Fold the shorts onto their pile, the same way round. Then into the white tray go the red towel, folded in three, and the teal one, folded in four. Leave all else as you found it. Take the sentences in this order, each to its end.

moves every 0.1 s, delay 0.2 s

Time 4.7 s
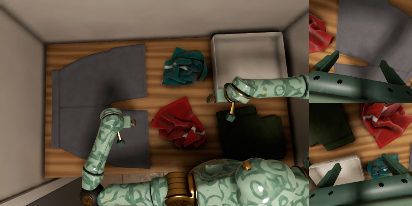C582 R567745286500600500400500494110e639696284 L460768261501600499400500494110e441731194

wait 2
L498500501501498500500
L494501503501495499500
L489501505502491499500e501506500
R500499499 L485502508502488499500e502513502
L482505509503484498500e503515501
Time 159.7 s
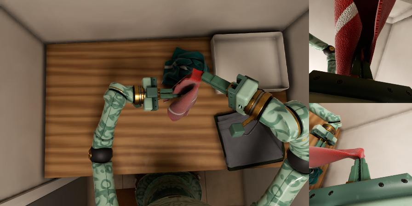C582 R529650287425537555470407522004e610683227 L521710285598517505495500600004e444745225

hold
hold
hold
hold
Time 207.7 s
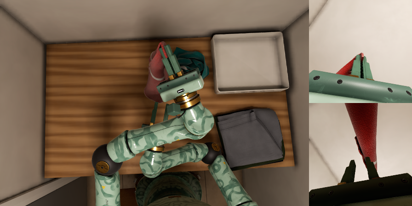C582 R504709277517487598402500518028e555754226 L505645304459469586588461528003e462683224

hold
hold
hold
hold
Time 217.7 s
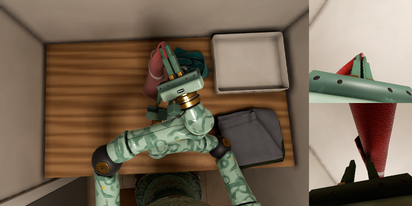C582 R509708293517487598402500518028e563747232 L505645304459469586588461528003e462682223

hold
R497502499
R495502498
R495503501
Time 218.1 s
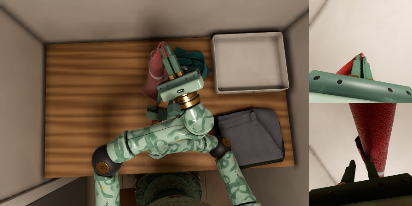C582 R509708293517487598402500518028e563747232 L505645304459469586588461528003e462682223

R495501502
R498501506
R498499505
R500499507
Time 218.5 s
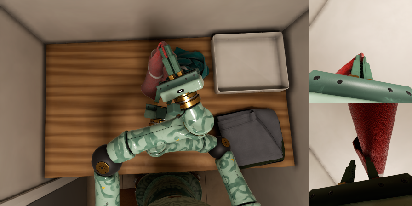C582 R508709295517487598402500518028e562747232 L505645304459469586588461528003e462682223

R499498505
R500500504
R499500501
hold
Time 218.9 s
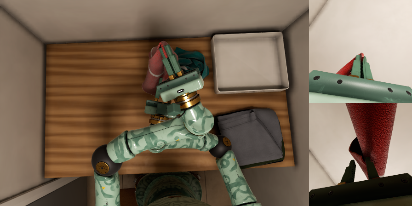C582 R508708299517487598402500518028e563745233 L505645304459469586588461528003e462682223

hold
R498500498
Re504492504
hold
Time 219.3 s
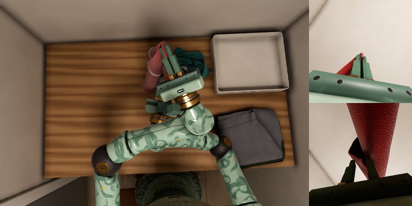C582 R508708299517487598402500517028e563745233 L505645304459469586588461528003e462682223

hold
hold
hold
hold
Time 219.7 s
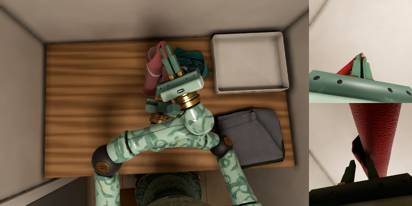C582 R508708300517487598402500517028e564744234 L505645304459469586588461528003e462682223

hold
hold
hold
hold
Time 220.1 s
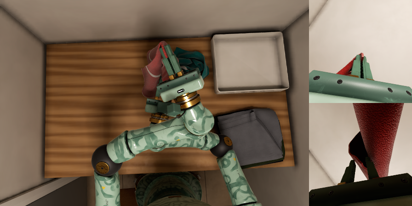C582 R508708300517487598402500517028e564744234 L505645304459469586588461528003e462682224

hold
hold
hold
hold
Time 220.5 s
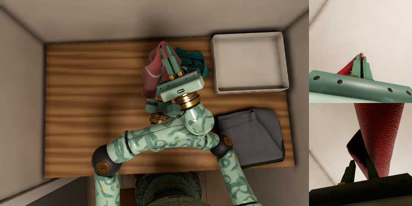C582 R508708300517487598402500517028e564744234 L505645304459469586588461528003e462682224

hold
hold
hold
hold
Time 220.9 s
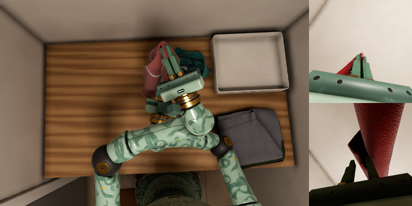C582 R508708300517487598402500517028e564744234 L505645304459469586588461528003e462682224

hold
hold
hold
hold
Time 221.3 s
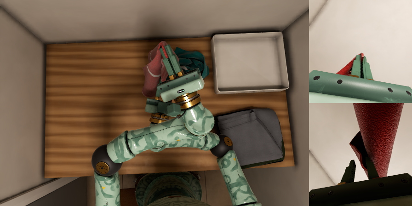C582 R508708300517487598402500517028e564744234 L505645304459469586588461528003e463682224

R499501498
hold
hold
hold
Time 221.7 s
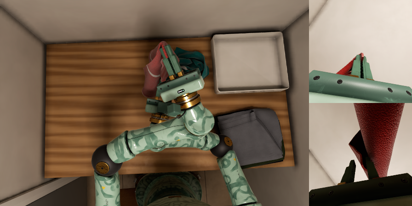C582 R508708300517487598402500517028e564744234 L505645304459469586588461528003e463682224

hold
hold
hold
hold
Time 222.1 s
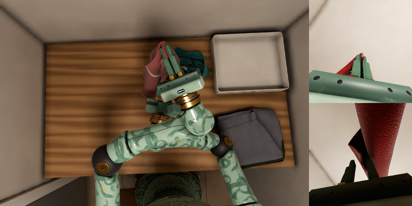C582 R508708300517487598402500517028e564744234 L505645304459469586588461528003e462682223

hold
hold
hold
hold
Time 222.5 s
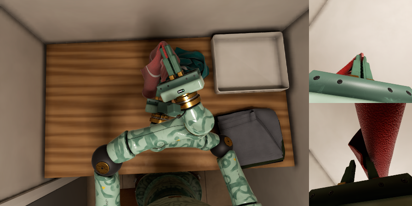C582 R508708300517487598402500518028e564744234 L505645304459469586588461528003e463682224

R500500502
R501499504501500500486
R501500505
hold
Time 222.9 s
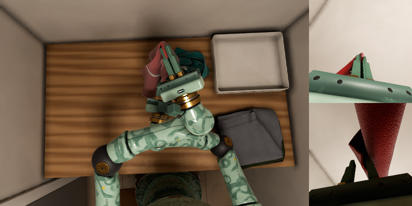C582 R509708301517486598402500518028e564744234 L505645304459469586588461528003e463682224

hold
R498500497500500499486
hold
hold
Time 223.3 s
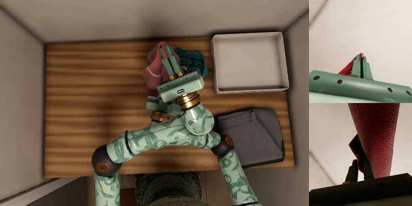C582 R509708302517486597402500518004e565743234 L505645304459469586588461528003e462682223

hold
hold
hold
hold
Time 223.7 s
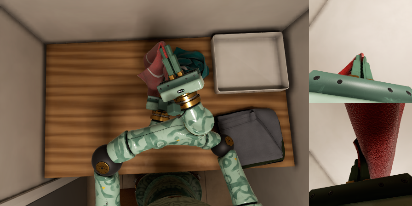C582 R509708302517486597402500518004e565743234 L505645304459469586588461528003e462682223

hold
hold
hold
hold
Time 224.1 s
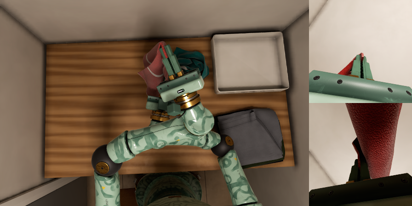C582 R509708302517486597402500518004e565743234 L505645304459469586588461528003e462682224

hold
hold
hold
hold
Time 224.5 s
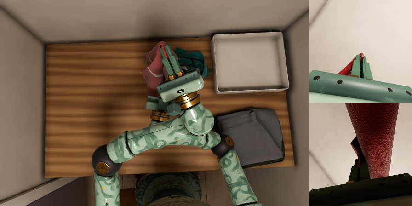C582 R509708302518486597402500518004e565743234 L505645304459469586588461528003e462682224

hold
R500500498499499499500 L498502496499500498500
R503499497499499498500 L496502495499501495500
R507499498499499497500 L496503495498502491500
